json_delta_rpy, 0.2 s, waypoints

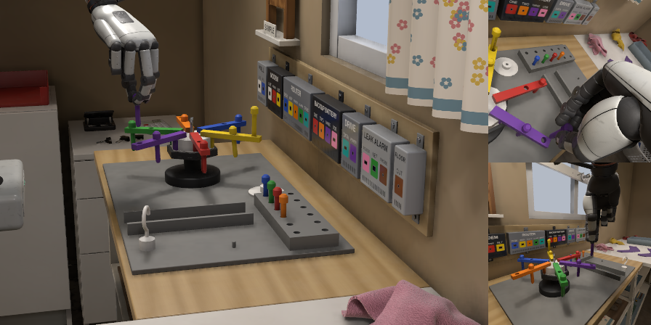R 440 -33 234, 0 0 -100, 50 -87 0, 7, tips 21 50 176, 34 76 178, 8 81 178, -15 61 80, -31 59 72. Base. Camera 243 -1760 583, 23 93 -28, 97 -24 0

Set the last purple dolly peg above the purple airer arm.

{"arm": {"position": {"x": 1.2, "y": -4.2, "z": -26.0}, "rotation": {"roll": -0.1, "pitch": 0.0, "yaw": 0.2}, "grip": 0.00, "thumb": {"thumb_x": -0.9, "thumb_y": 5.7, "thumb_z": -1.7}, "index": {"index_x": -0.2, "index_y": -0.9, "index_z": -0.3}, "middle": {"middle_x": 0.3, "middle_y": -5.9, "middle_z": -3.2}, "ring": {"ring_x": -0.3, "ring_y": 0.4, "ring_z": -0.5}, "little": {"little_x": 1.0, "little_y": -0.5, "little_z": 0.4}}, "base": {"forward": 0.3, "left": 0.5, "turn_left": 0.0}}
